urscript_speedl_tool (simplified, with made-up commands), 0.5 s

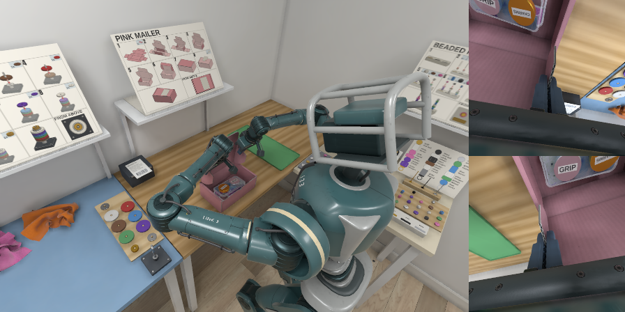R 67 689 846, -29 90 32, -75 -1 -66, 2. L -78 687 706, -31 90 30, -69 1 -72, 2. Base. Camera 1663, 3 65 76, 100 -5 0

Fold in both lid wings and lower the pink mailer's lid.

right: speedl(in_tool([0.085, -0.010, 0.036, -0.05, -0.99, -0.04]), a=5)
right: rq_move(255)
left: speedl(in_tool([0.086, 0.007, 0.034, 0.07, -1.00, 0.05]), a=5)
left: rq_move(255)
set_base([0.000, 0.000, 0.000])
